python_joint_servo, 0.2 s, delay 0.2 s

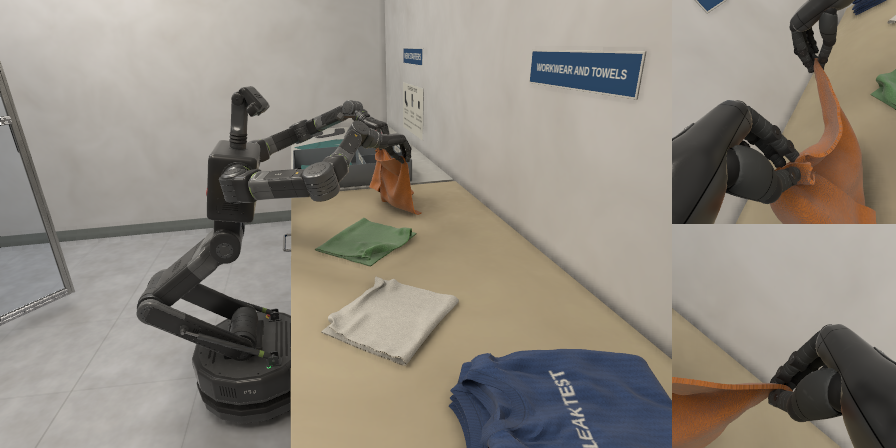R joints 109 36 -78 97 45 -62 57, 672 -96 1045, 50 11 -86, 84 18 51, 0, tips 15 37 125, 20 52 126, 4 50 127, -13 47 122, -28 49 110. L joints 110 43 -76 83 107 -54 -14, 628 117 1047, 21 -29 -93, -55 75 -36, 4, tips 16 -35 124, 23 -52 126, 3 -55 127, -12 -47 122, -28 -49 109. Torso joints 166. Base. Camera 261 -1694 1458, 8 92 -37, 99 -11 -6
right.servo_j([1.894, 0.631, -1.358, 1.694, 0.784, -1.084, 0.994])
right.gripper.move(0.000)
right.move_thumb(0.015, 0.037, 0.125)
right.move_index(0.020, 0.052, 0.126)
right.move_middle(0.004, 0.050, 0.127)
right.move_ring(-0.013, 0.047, 0.122)
right.move_little(-0.028, 0.049, 0.110)
left.servo_j([1.925, 0.747, -1.321, 1.442, 1.870, -0.947, -0.243])
left.gripper.move(0.004)
left.move_thumb(0.016, -0.035, 0.124)
left.move_index(0.023, -0.052, 0.126)
left.move_middle(0.003, -0.055, 0.127)
left.move_ring(-0.012, -0.047, 0.122)
left.move_little(-0.028, -0.049, 0.109)
torso.move(0.166)
base.move(0.000, 0.000, 0.000)

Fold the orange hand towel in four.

right.servo_j([2.014, 0.566, -1.300, 1.682, 0.930, -1.213, 0.942])
right.move_thumb(0.017, 0.060, 0.117)
right.move_index(0.020, 0.040, 0.121)
right.move_middle(0.005, 0.042, 0.123)
right.move_ring(-0.013, 0.047, 0.121)
left.servo_j([1.990, 0.809, -1.245, 1.427, 1.940, -1.052, -0.275])
left.gripper.move(0.000)
left.move_thumb(0.017, -0.057, 0.116)
left.move_index(0.020, -0.039, 0.120)
left.move_middle(0.004, -0.046, 0.122)
left.move_ring(-0.013, -0.047, 0.122)
left.move_little(-0.027, -0.050, 0.109)
